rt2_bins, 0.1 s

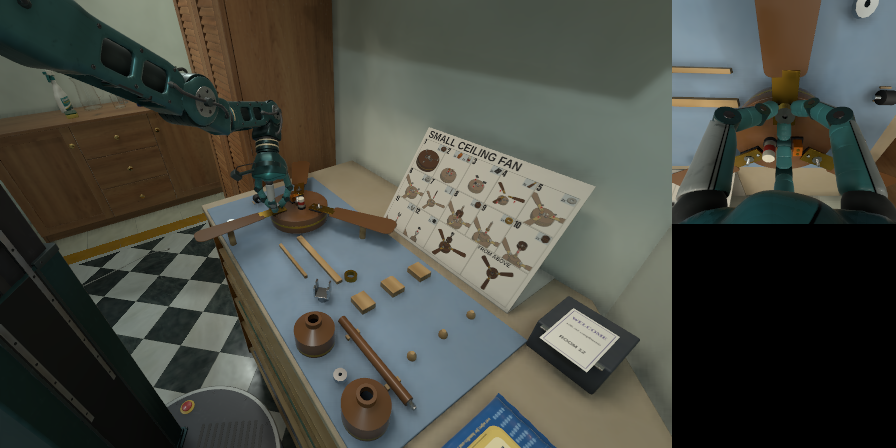R 301 402 89, 0 0 -100, -2 100 0, 18, tips 0 -16 152, 16 9 151, -15 8 151. Base. Camera 441 -378 566, 3 81 -58, 100 -6 -2

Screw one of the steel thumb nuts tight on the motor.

0 128 128 128 127 128 133 246 128 123 130 134 131 130 122 130 130 128 128 128
